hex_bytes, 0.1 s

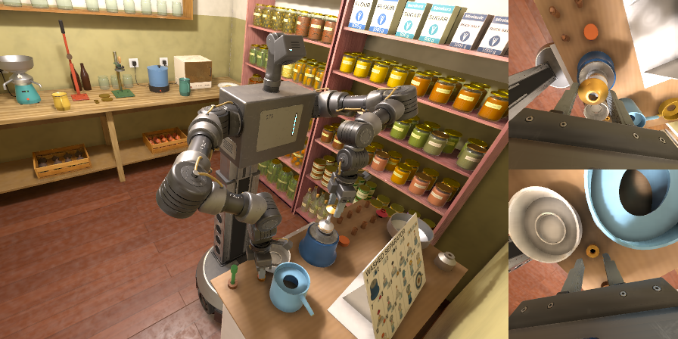R 102 771 559, 10 99 2, 19 0 -98, 35. L 352 602 710, 0 100 1, 7 1 -100, 53. Base. Camera 1685, 6 55 83, 99 -11 0

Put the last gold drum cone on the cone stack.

800800800800800800AE47D482A80D80080080089D800800800
